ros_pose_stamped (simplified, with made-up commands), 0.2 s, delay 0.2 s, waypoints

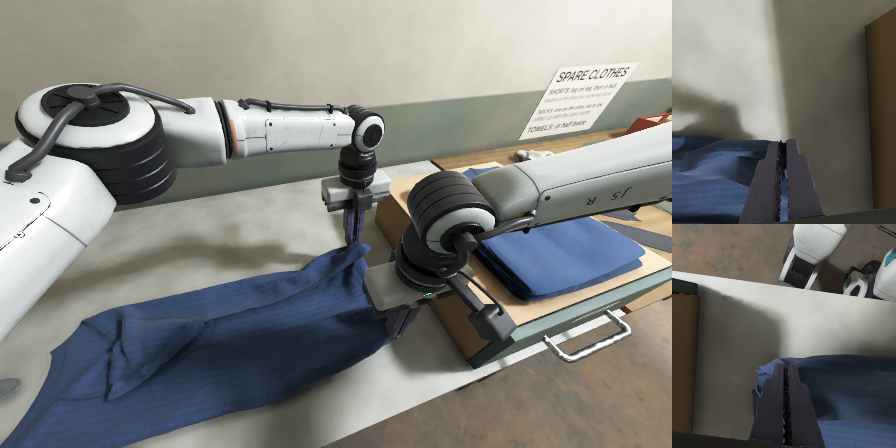R 315 -103 896, 0 1 -100, -29 96 0, 3. L 520 -40 897, -1 0 -100, 32 -95 0, 7. Base. Head 0 43. Camera 153 0 1290, 73 0 -68, 0 -100 0
right_pose: {position: {x: 0.3147, y: -0.1031, z: 0.8960}, orientation: {x: -0.145, y: 0.989, z: 0.003, w: 0.001}}
right_gripper: {position: 0.0029}
left_pose: {position: {x: 0.5201, y: -0.0396, z: 0.8968}, orientation: {x: 0.987, y: 0.161, z: -0.003, w: 0.000}}
left_gripper: {position: 0.0071}
base: {forward: 0.0000, left: 0.0000, turn_left: 0.000}
head: {pan: -0.001, tilt: 0.752}

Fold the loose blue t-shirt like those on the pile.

right_pose: {position: {x: 0.3127, y: -0.1162, z: 0.9012}, orientation: {x: -0.143, y: 0.990, z: 0.000, w: -0.001}}
right_gripper: {position: 0.0000}
left_pose: {position: {x: 0.5295, y: -0.0516, z: 0.9027}, orientation: {x: 0.990, y: 0.144, z: -0.002, w: 0.001}}
left_gripper: {position: 0.0077}
head: {pan: -0.003, tilt: 0.752}
